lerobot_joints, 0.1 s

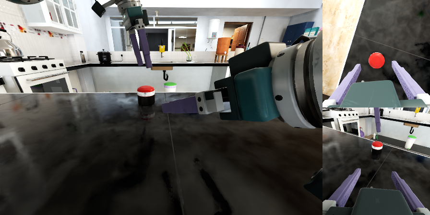R joints 70 16 -88 103 -140 30 -146, 355 172 87, 31 85 -42, 94 -35 0, 80. L joints 91 50 -59 47 74 -102 -27, 436 401 142, 20 -8 -98, -36 -93 1, 80. Torso joints 551. Camera 167 64 171, 66 63 -40, 69 -72 0
{"right_j1.pos": 69.9, "right_j2.pos": 16.1, "right_j3.pos": -88.1, "right_j4.pos": 102.5, "right_j5.pos": -140.2, "right_j6.pos": 30.0, "right_j7.pos": -146.1, "right_grip.pos": 100, "left_j1.pos": 90.8, "left_j2.pos": 50.4, "left_j3.pos": -58.8, "left_j4.pos": 47.3, "left_j5.pos": 74.0, "left_j6.pos": -102.5, "left_j7.pos": -26.8, "left_grip.pos": 100, "t1.pos": 550.8}

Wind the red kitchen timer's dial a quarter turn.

{"done": true}
